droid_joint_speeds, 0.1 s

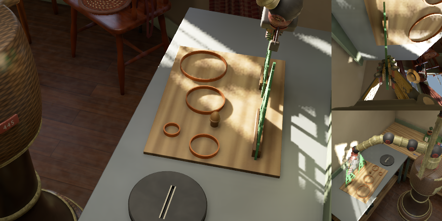R joints -46 82 -14 60 55 51 -107, 500 748 208, -31 60 -74, -89 -46 0, 5. Torso joints 394. Camera 969 -324 963, -46 55 -70, 76 65 1

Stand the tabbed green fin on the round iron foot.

[0.05, -0.42, 0.02, 0.39, -0.01, 0.03, -0.03, 1.00, 0.000]
